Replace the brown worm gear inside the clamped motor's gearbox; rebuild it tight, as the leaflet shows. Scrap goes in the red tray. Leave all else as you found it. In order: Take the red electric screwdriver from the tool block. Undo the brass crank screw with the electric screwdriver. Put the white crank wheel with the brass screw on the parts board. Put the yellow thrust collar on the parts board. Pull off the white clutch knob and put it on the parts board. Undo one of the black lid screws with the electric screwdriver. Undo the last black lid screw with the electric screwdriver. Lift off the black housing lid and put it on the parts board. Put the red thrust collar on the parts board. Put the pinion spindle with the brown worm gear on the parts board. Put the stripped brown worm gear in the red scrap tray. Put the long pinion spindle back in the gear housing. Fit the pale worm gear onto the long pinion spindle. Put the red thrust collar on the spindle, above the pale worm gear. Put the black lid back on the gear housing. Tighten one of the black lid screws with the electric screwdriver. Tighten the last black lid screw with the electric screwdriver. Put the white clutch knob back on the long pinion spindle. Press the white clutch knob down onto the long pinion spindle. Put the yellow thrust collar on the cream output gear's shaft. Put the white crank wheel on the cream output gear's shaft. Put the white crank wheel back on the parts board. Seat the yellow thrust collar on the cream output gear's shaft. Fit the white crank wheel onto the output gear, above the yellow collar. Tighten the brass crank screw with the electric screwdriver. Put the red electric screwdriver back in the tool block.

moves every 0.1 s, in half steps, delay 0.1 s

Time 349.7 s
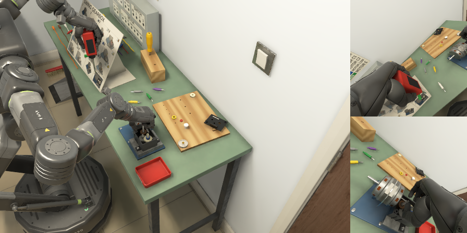C546 R480727450506600504586493551007t517531606i518563608m506544574r490540566l478539559e435659362 L424678516500600500407500464036t515481624i521430625m504430625r487433621l473433609e379624584

R498512502
R498504502
hold
R498498500
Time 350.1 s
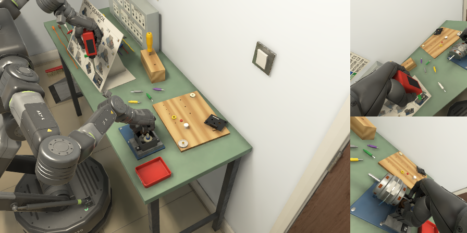C546 R480730450506600504586493551007t517531606i518563608m506544574r490540566l478539559e436660363 L424678516500600500407500464036t515481624i521430625m504430625r487433621l473433609e379624584

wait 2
Rt500505500i501495500
hold
Ri500495500
Ri500495500
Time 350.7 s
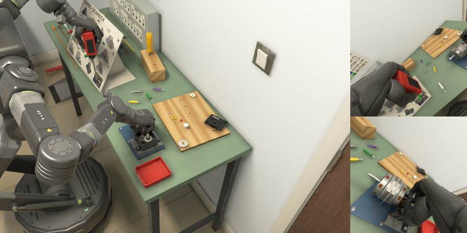C546 R480730450506600504586493551001t517535606i519559608m506544574r490540566l478539559e436660363 L424678516500600500407500464036t515481624i521430625m504430625r487433621l473433609e379624584

Ri500495500
Rt500501500i501495499
Rt500498500i500499499
Rt501501499i501497498m500500499r500500499
